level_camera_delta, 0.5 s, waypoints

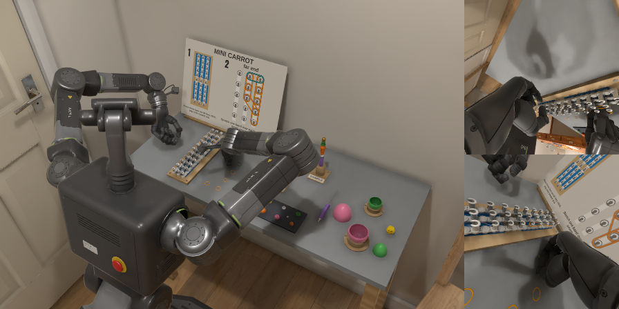R -78 1137 1171, -1 100 4, -16 -4 99, 0, tips 18 43 106, 19 53 108, 7 44 64, -10 41 57, -21 41 52. L -249 1071 1223, 65 28 -71, 51 -85 13, 1, tips 18 -35 106, 18 -59 108, 6 -43 74, -10 -40 66, -22 -39 59. Base. Camera 1132, -4 69 73, 100 5 0

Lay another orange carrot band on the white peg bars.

R501486500500500500500t500502499i500497499m500500503r499501502l501500502 L500500500500500500501t500500500i500500499m500499499r500500500l501500500
